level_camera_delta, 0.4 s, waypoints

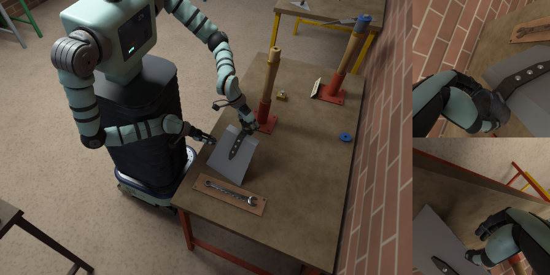R -2 926 712, 86 12 -50, 31 66 68, 27, tips 13 20 105, 18 59 105, 4 59 105. L 145 840 724, 14 98 16, -71 -1 70, 41, tips 13 -11 105, 18 -65 105, 2 -64 105. Base. Camera 1657, -2 78 62, 100 3 0

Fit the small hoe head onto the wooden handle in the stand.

R520500485500500500480t501511498i500493499m500495499 L499498500498500501485t504459485i499528491m502515495 B500501500
